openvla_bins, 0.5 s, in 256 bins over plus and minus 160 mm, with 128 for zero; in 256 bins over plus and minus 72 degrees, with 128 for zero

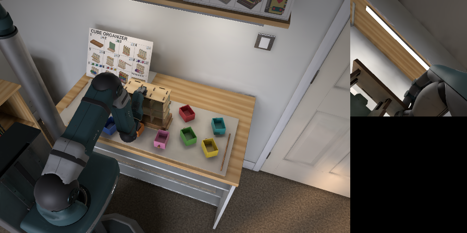R -148 -127 1234, 32 -55 77, 9 -79 -61, 0, tips 15 23 124, 20 36 108, 5 36 103. Base. Camera 1108, 3 -65 -76

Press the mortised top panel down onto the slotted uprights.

128 134 135 128 128 128 0 128 128 128 128 128 128 128 128 128 128 128 128
